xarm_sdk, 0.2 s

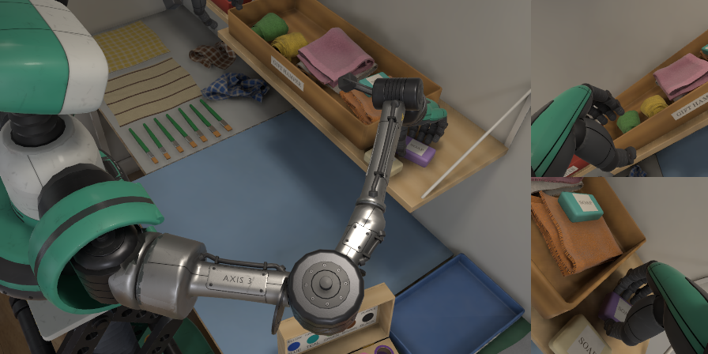R 603 -233 406, 9 -9 -99, 95 32 5, 38, tips 16 22 124, 21 74 125, 4 74 125, -12 73 122, -27 71 109. L 455 194 520, 43 0 -90, -90 1 -43, 49, tips 15 -15 124, 21 -79 125, 4 -79 126, -13 -80 121, -28 -82 109. Base. Camera -26 -653 1092, 38 55 -75, 83 -56 1
right.set_servo_cartesian([603.4, -232.6, 405.5, 176.9, 6.6, 108.3])
right.set_gripper_position(332)
right.move_thumb(15.6, 21.6, 124.3)
right.move_index(21.3, 73.7, 125.3)
right.move_middle(4.1, 74.5, 125.3)
right.move_ring(-12.5, 72.9, 122.1)
right.move_little(-27.0, 70.8, 109.3)
left.set_servo_cartesian([455.0, 193.7, 520.3, -154.3, 0.1, -90.8])
left.set_gripper_position(435)
left.move_thumb(14.7, -14.8, 124.4)
left.move_index(21.4, -78.7, 125.4)
left.move_middle(3.6, -79.1, 125.5)
left.move_ring(-12.6, -79.5, 121.3)
left.move_little(-27.6, -81.7, 109.2)
base.move(0.0, 0.0, 0.0)

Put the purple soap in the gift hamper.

right.set_servo_cartesian([603.6, -232.5, 416.2, 176.9, 6.5, 108.3])
right.set_gripper_position(204)
right.move_thumb(15.7, 35.9, 121.3)
right.move_index(21.1, 64.7, 123.6)
right.move_middle(4.2, 70.6, 124.4)
right.move_ring(-12.3, 70.3, 121.6)
right.move_little(-27.1, 71.5, 109.3)
left.set_gripper_position(438)
left.move_thumb(14.8, -14.6, 124.4)
left.move_index(21.4, -78.9, 125.5)
left.move_middle(3.7, -78.5, 125.5)
left.move_ring(-12.6, -79.7, 121.3)
left.move_little(-27.6, -81.8, 109.2)
base.move(-0.1, 0.0, 0.0)
